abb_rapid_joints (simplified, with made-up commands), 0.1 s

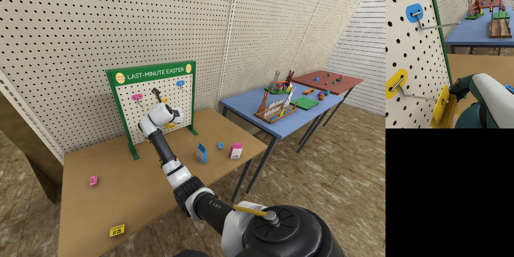R joints 42 7 85 -34 -85 101, 636 -395 1024, 70 -7 -71, -12 -99 -1, 52, tips 15 14 124, 24 80 125, 7 80 125, -10 42 56, -22 41 51. Torso joints 324. Base. Head -41 35. Camera 85 -61 1438, 59 -53 -61, -65 -76 3
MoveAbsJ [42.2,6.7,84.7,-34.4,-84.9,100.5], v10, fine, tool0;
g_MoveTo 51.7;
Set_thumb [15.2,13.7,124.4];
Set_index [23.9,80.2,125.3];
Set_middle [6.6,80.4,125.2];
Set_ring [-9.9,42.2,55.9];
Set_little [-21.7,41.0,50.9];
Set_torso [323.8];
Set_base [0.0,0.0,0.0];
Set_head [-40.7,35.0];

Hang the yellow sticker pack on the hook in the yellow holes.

MoveAbsJ [44.8,6.6,79.5,-34.7,-82.5,101.9], v300, fine, tool0;
g_MoveTo 37.1;
Set_thumb [16.0,25.8,123.2];
Set_index [22.8,74.2,125.2];
Set_middle [6.5,74.2,124.2];
Set_ring [-10.4,41.7,56.4];
Set_little [-20.9,40.2,51.6];
